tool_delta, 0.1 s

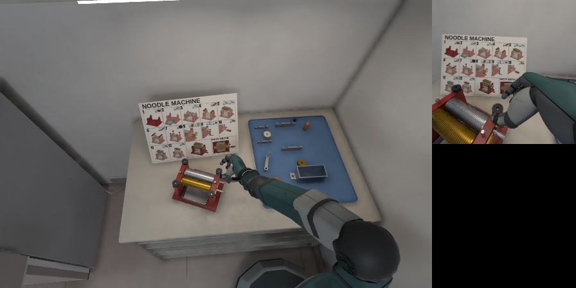R 25 860 416, -61 78 11, 17 -1 99, 24, tips 15 20 124, 15 74 126, 6 43 74. Base. Camera 1012, 0 85 53, 100 0 0

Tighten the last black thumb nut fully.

R502500499501488485500t499499500i500500500m500500500 B500500500
